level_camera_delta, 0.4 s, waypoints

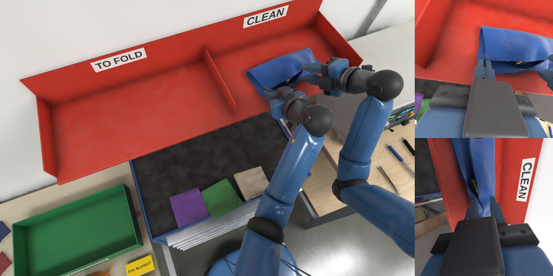R 295 607 522, -52 54 66, -33 -84 43, 28. L 177 637 462, -30 58 76, 93 -1 37, 4. Base. Camera 991, -2 90 44, 100 2 0

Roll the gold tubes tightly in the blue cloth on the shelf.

R463517492501492501500 L500500500500500500501 B500500500
